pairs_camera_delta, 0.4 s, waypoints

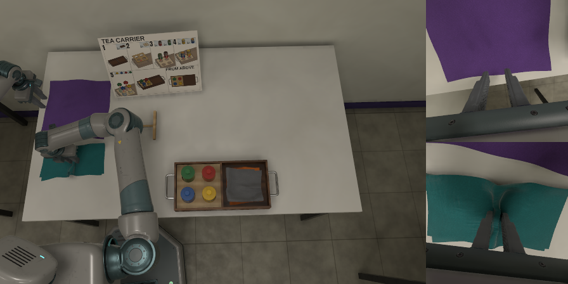R -624 82 1453, 0 32 95, 100 -4 1, 20. L -771 -182 1468, 1 32 95, 1 95 -32, 33. Base. Camera 1417, 0 -32 -95

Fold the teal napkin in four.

R: position x=+0 y=+1 z=+2 rotation rx=-0.1 ry=+0.1 rz=+0.0 grip=+25 | L: position x=+0 y=+0 z=+0 | base forward=+0 left=+0 turn_left=+0.0
